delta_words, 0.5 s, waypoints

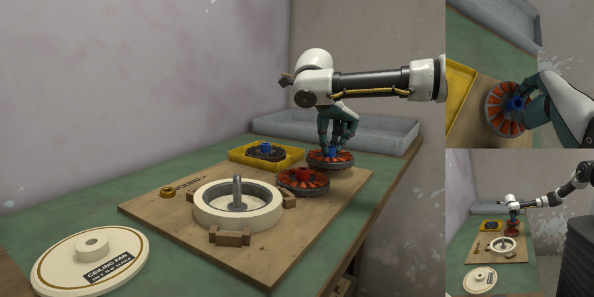R 270 216 707, 0 100 0, 83 1 56, 21, tips 16 29 124, 24 66 125, 6 64 125, -10 43 56, -22 42 51. Base. Camera 295, -1 29 96, 100 3 0

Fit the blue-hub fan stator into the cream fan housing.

R left 15 up 45 near 10 ccw 6 close 15t503532487i497481493m500487494r500500500l500500500 B500500500
